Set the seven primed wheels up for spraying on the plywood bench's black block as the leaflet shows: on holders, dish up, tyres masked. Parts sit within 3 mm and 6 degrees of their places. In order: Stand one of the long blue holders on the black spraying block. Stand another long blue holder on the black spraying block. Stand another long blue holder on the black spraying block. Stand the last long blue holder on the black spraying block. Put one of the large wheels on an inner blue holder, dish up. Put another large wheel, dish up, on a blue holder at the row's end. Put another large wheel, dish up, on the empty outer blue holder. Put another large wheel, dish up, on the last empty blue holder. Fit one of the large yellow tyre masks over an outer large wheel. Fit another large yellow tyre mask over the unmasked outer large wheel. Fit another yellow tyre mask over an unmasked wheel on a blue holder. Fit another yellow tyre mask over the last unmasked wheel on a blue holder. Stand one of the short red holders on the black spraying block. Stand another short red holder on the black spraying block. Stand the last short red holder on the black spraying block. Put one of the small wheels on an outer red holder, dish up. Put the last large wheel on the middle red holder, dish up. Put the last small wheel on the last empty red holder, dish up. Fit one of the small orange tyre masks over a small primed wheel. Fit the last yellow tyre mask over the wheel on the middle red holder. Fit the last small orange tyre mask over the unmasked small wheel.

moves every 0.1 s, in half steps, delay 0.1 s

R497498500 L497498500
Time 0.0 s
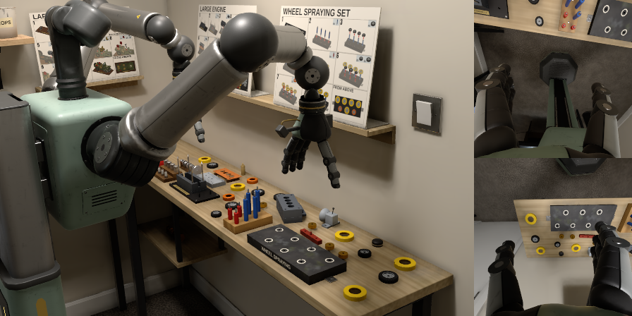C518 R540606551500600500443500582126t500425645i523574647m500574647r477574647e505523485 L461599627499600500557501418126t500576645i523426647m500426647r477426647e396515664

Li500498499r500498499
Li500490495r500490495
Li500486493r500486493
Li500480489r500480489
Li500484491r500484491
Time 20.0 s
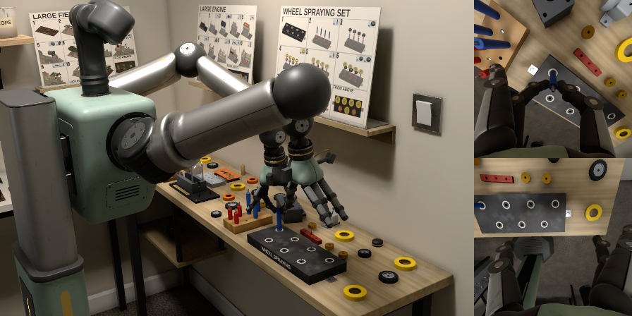C518 R538633558510599506556500417126t500424645i523603629m500574647r477603629e527544483 L523655611504599512590501456008t500514644i523416643m500488646r477416643e465549641

hold
L497498500t500494497i500496498m500511496r500496498
L497496500t500498499i500499499m500504499r500499499
Lt500501500i500501500m500499500r500501500
L497496500i500501501r500501501
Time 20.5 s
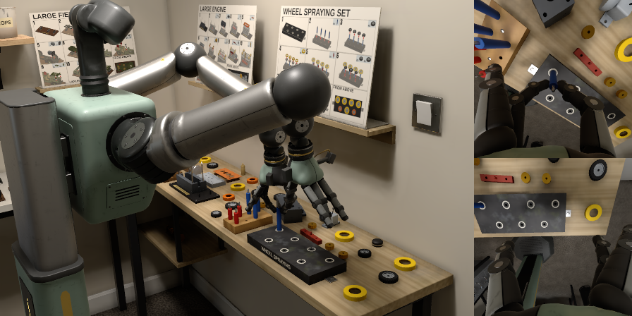C518 R538633558510599506556500417126t500424645i523603629m500574647r477603629e527544483 L523655611504599512590501456010t500515645i523415643m500488646r477415643e465549641

L497488500t500501500i500503502m500499500r500503502
L497476500m500499500
L497460500t500503500i500497499m500497500r500497499
L496450502t500507500i500490494m500493500r500490494
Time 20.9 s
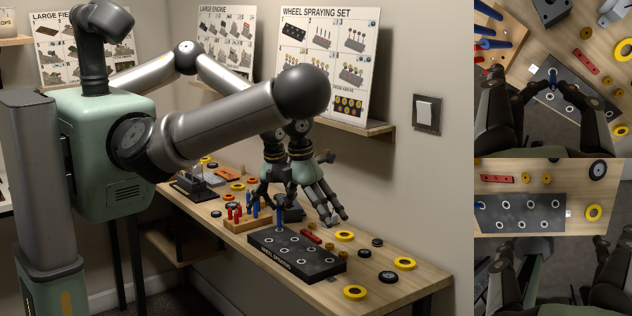C518 R538633558510599506556500417126t500424645i523603629m500574647r477603629e527544483 L523652611505599512590501456013t500516645i523418644m500486647r477418644e464547641

L494448505t500510500i500486490m500490500r500486490
L491454513500504500500t500512500i500490493m500489500r500490493
L485458528500510500500i500487490r500487490
L477460550500516500500m500495500
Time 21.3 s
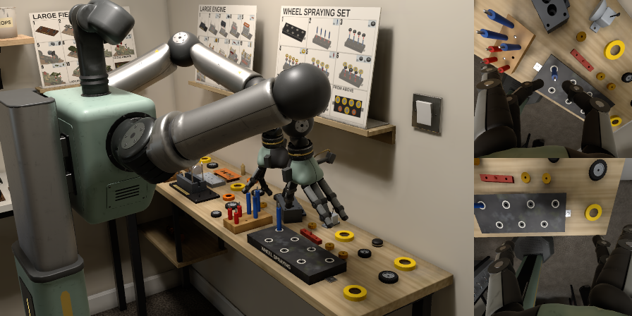C518 R538633558510599506556500417126t500424645i523603629m500574647r477603629e527544483 L522642613505599512589501454032t500526645i523408638m500476647r477408638e461541642

R496498502498500499500 L469470571499522502500i500493494r500493494
L464480585499524502500t500501500i500496496r500496496e452476561
L464492582500524500500e452480557
L466500576500522500500e457490550
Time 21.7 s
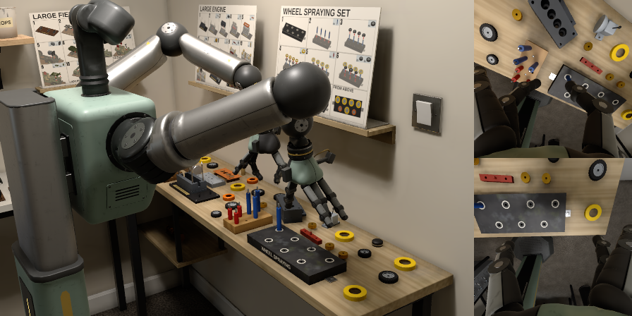C518 R538633559510599506556499417126t500424645i523603629m500574647r477603629e527544484 L516636629506599511581501441040t500530645i523399631m500472647r477399631e452535653

L467512575500522500500e461500551
L470522574500522500500e464506551
L475530560500518500500
L483534537500512500500
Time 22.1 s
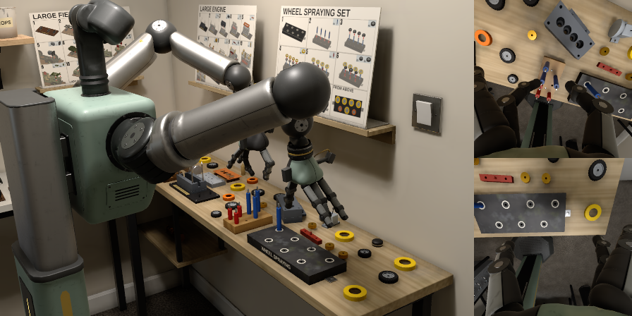C518 R538633558510599506556499417126t500424645i523603629m500574647r477603629e527544484 L510640644508599509570501428040t500530645i523398629m500472647r477398629e442534665

L491528516
L497522505
L497512500
hold
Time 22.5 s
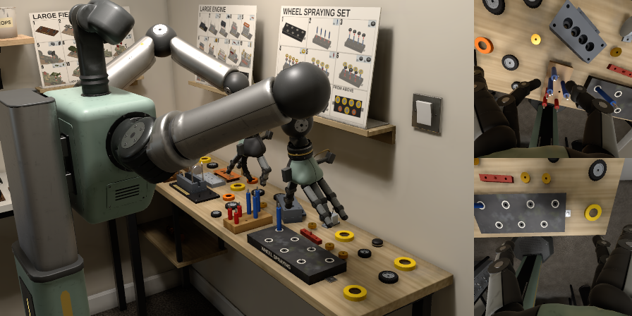C518 R538633558510599506556499417126t500424645i523603629m500574647r477603629e527544484 L509646647508599509567501426040t500530645i523398629m500472647r477398629e441537668

hold
hold
L498520499t500497500m500503500
L501540498t500495500m500505500
L500544500
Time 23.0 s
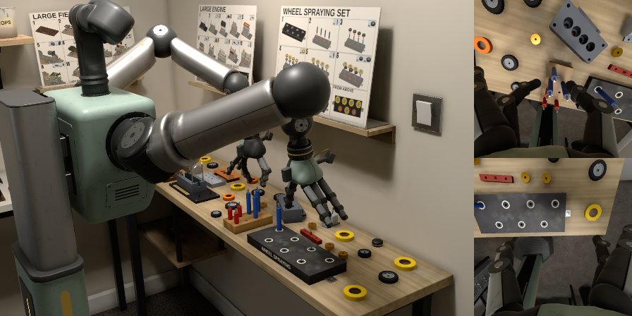C518 R538633558510599506556499417126t500424645i523603629m500574647r477603629e527544484 L508647647508599509567501426039t500529645i523398629m500472647r477398629e442538668

L500534500t500495500m500505500
L497522500501502498500t500495500m500505500
L496510499t500495500m500505500
Lt500495500m500505500
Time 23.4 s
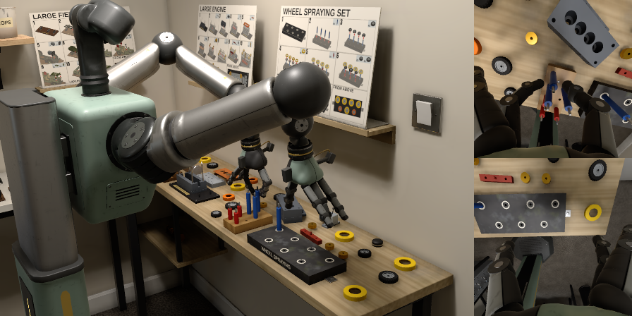C518 R538633558510599506556499417126t500424645i523603629m500574647r477603629e527544484 L509656647508599509567501426028t500524645i523398629m500478647r477398629e445543669

Lt500495500m500505500
Lt500495500m500505500
Lt500495500m500505500
Lt500495500m500505500
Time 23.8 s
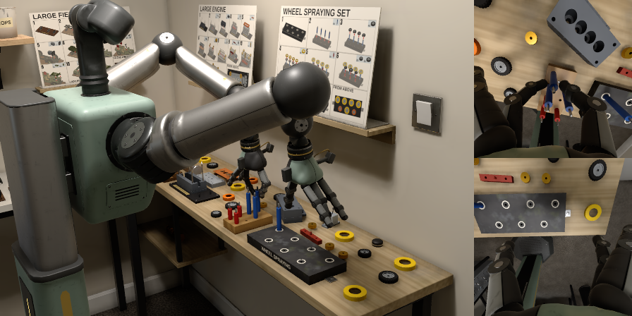C518 R538633558510599506556499417126t500424645i523603629m500574647r477603629e527544484 L509656647509599509567501425017t500518645i523398629m500484647r477398629e445543669

Lt500495500m500505500
Lt500499500m500501500
Lt500497498i500501501m500507497r500501501
Lt500494497i500504504m500512494r500504504
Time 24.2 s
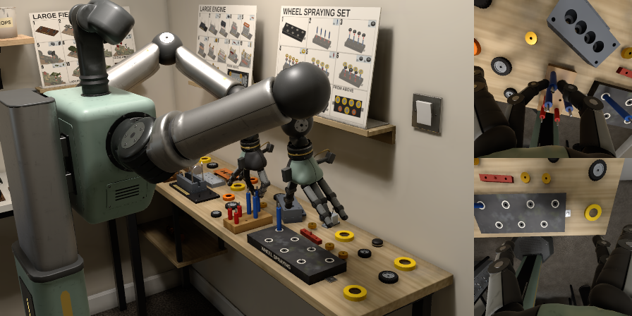C518 R538633558510599506556499417126t500424645i523603629m500574647r477603629e527544484 L509656647509599509567501425011t500515645i523398629m500487647r477398629e445543669

Lt500491496i500506505m500515493r500506505
Li500506505r500506505
Li500506505r500506505
Lt500491497i500506505r500506505
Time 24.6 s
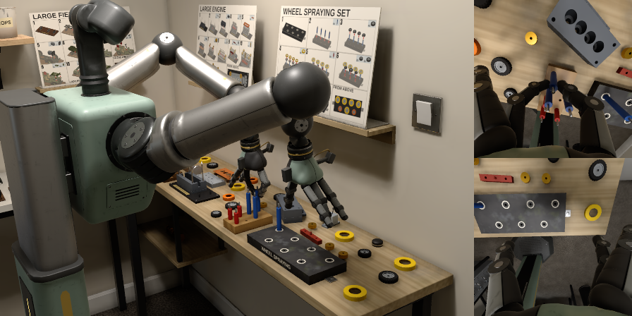C518 R538633558510599506556499417126t500424645i523603629m500574647r477603629e527544484 L509656647509599509567501425009t500515644i523403634m500488646r477403634e445543669

R498498499 Li500507505r500507505
R509496491 L497494500
R520492482 L497484500
R532488471 L497466500i500504502r500504502
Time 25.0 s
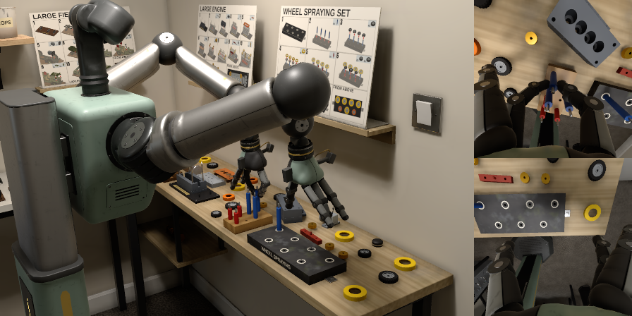C518 R539633558510599506556499417126t500424645i523603629m500574647r477603629e526544483 L509656647509599509567501425008t500514644i523410639m500488646r477410639e445543669

R541488466500500497500 L498454499i500505503r500505503
R534494470 L502460497500502500500
R519502484 L511476491500508500500i500505503r500505503
R509506494 L542476476500524500500
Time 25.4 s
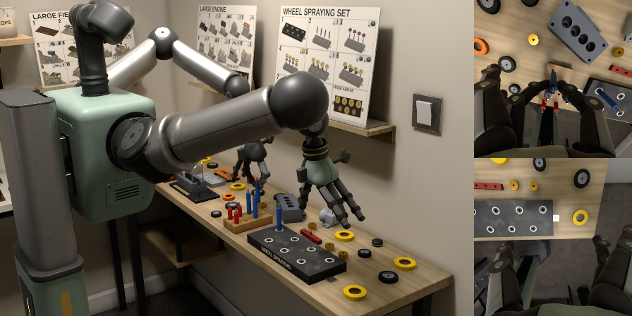C518 R547632551511599506556499417126t500424645i523603629m500574647r477603629e525547477 L509648647509599509566501425008t500514644i523415642m500488646r477415642e443539668

R504506498 L570470456500540500500
R500504497 L579468440500550500500e547490426
R497502498 L575468428500554500500
L557472426500550500500
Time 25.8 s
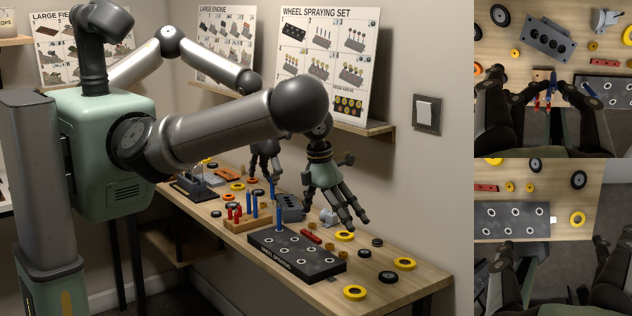C518 R549633551511599506556498417126t500424645i523603629m500574647r477603629e525549477 L520643640510599507549501413008t500514644i523418644m500488646r477418644e450537658

L540476426501546498500
R496498502 L526482415500546497500
L516488401498550499500
L505500393500550500500
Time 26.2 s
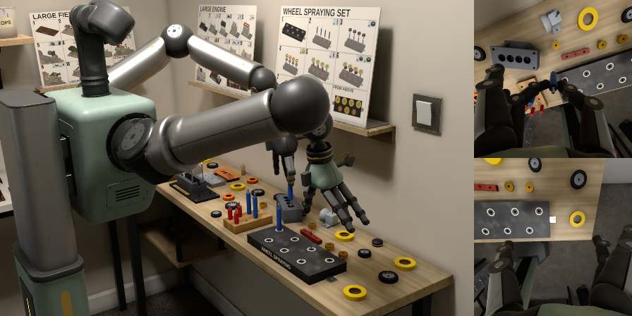C518 R549633550511599506556498417126t500424645i523603629m500574647r477603629e525549477 L533638621512599502509501400008t500514644i523418644m500488646r477418644e457535644

L495514396501546498500
L489530419500536500500
L489538446498524499500e524534487
L492538473498514499500e520538502
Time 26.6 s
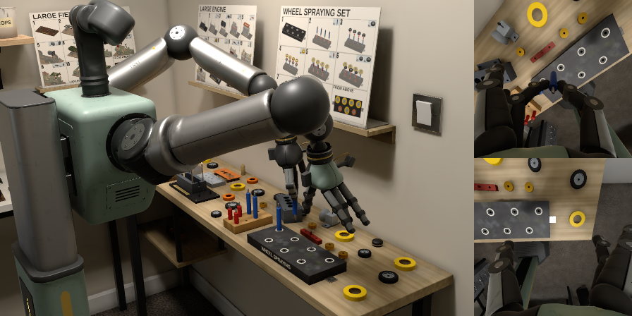C518 R549633550511599506556498417126t500424645i523603629m500574647r477603629e525549477 L534641600512599498476501403008t500514644i523418644m500488646r477418644e461536633

L494530491
L494516498500502500500
hold
hold
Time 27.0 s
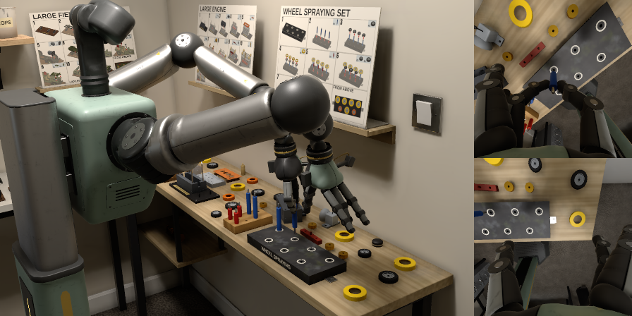C518 R549634550511599505556498417126t500424645i523603629m500574647r477603629e525549477 L533647596512599497469501405008t500514644i523418644m500488646r477418644e464541633

hold
hold
hold
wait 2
L498502499
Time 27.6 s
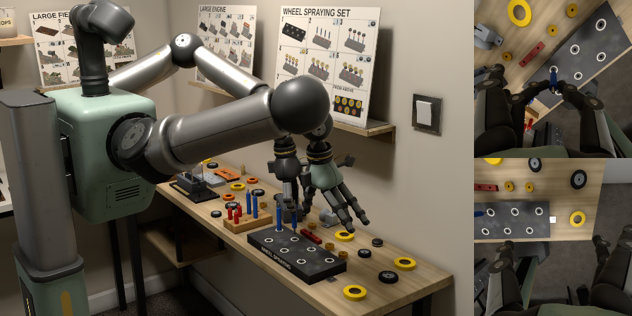C518 R549633550511599506556498417126t500424645i523603629m500574647r477603629e525549477 L533647596512599497469501405008t500514644i523418644m500488646r477418644e464541633

L500508500
L499512502
L499510502
L497510500
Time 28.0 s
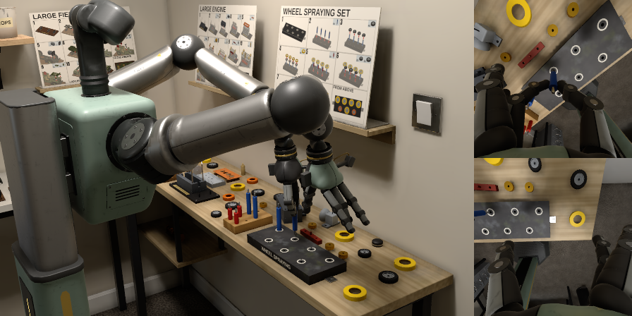C518 R549633550511599506556498417126t500424645i523603629m500574647r477603629e525549477 L533650596512599497469501405008t500514644i523418644m500488646r477418644e464542633

L497510500e507518505
L497506500
hold
hold
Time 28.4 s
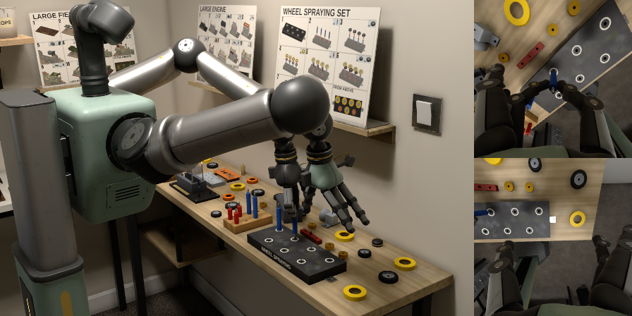C518 R549633550511599506556498417126t500424645i523603629m500574647r477603629e525549477 L533651596512599497469501405008t500514644i523418644m500488646r477418644e465545634

hold
L497506500
L497516500
L498520499
L498516499e508522503
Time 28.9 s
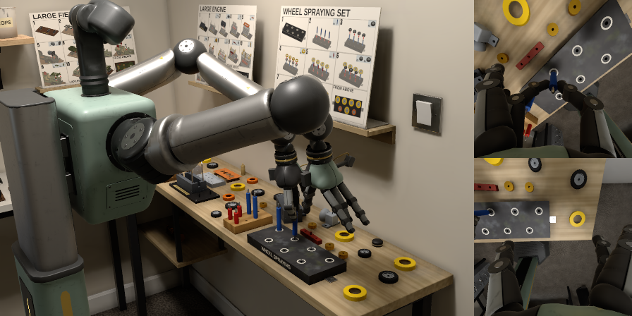C518 R549633550511599506556498417126t500424645i523603629m500574647r477603629e525549477 L533653596512599497469501405008t500514644i523418644m500488646r477418644e466546633

L497508500
hold
hold
hold
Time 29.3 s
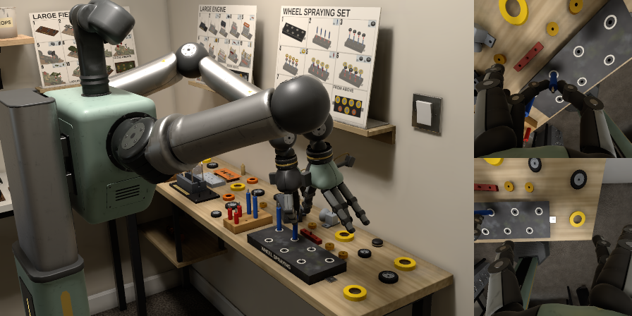C518 R549633550511599506556498417126t500424645i523603629m500574647r477603629e525548477 L533656595512599497469501405008t500514644i523418644m500488646r477418644e466548634

Rt500503500m500497500 L497496500t500495498m500507498
Rt500507500m500493500 Lt500499500m500501500
Rt500510500m500490500 L497496500t500501500m500499500
Rt500511500m500490500 L497494500
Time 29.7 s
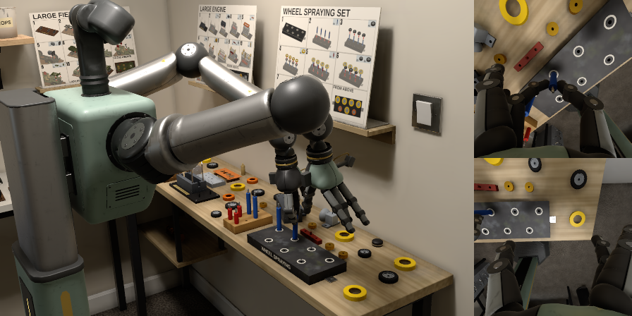C518 R549633550511599506556498417125t500427645i523603629m500570647r477603629e525549477 L533655595512599497469501405009t500515645i523418644m500487647r477418644e466548634

Rt500510500m500490500 L497488500t500501500m500500499
Rt500508500m500489500 L496478499t500502500m500499500
Rt500506499m500489499 L496462499t500506500i500499499m500495500r500499499
R496498502500498500500t500506499m500489499 L496450502t500510500i500489493m500491500r500489493
